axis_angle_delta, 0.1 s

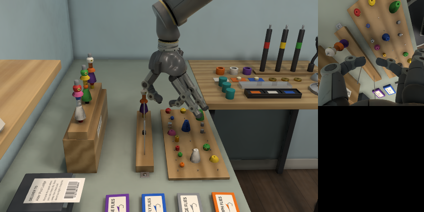R 604 -11 103, 0 0 -100, -98 22 0, 25, tips 0 -25 158, 30 120 161, 0 23 160, -30 125 157. Camera 370 827 538, 26 -85 -45, -95 -30 2

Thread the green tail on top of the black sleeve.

position: -3.1 -4.0 -0.9; rotation: 0.00 0.00 1.00 8.5; gripper: 2.5; thumb: 0.0 -0.1 0.0; index: 0.0 0.5 -0.5; middle: 0.0 0.0 0.0; ring: 0.0 0.0 0.0
